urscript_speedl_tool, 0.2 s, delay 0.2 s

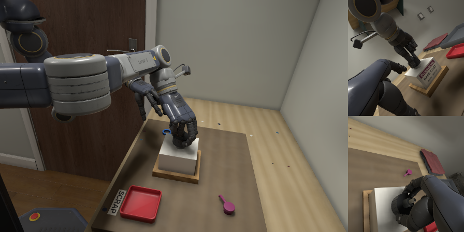R 52 383 549, 0 100 0, 68 0 -74, 39, tips 15 20 124, 23 75 125, 5 74 124, -10 40 61, -20 39 55. L -44 389 678, 41 82 -41, -58 57 58, 96, tips 15 12 123, 24 -104 125, 6 -106 125, -10 -40 66, -21 -39 60. Base. Camera 514, 4 49 87, 100 -8 0

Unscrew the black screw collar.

speedl(in_tool([0.001, -0.005, -0.001, 0.03, -0.01, -1.93]), a=5) # right
rq_move(188) # right
set_thumb([-0.014, -0.067, 0.046]) # right
set_index([0.007, 0.039, 0.015]) # right
set_middle([0.002, 0.031, 0.016]) # right
set_ring([0.000, 0.005, -0.004]) # right
set_little([-0.001, 0.005, -0.003]) # right
speedl(in_tool([0.000, 0.000, 0.000, 0.00, 0.00, 0.00]), a=5) # left
rq_move(0) # left
set_thumb([0.000, 0.000, 0.000]) # left
set_index([0.000, 0.000, 0.000]) # left
set_middle([0.000, 0.000, 0.000]) # left
set_ring([0.000, 0.000, 0.000]) # left
set_little([0.000, 0.000, 0.000]) # left
set_base([0.000, 0.000, 0.00])
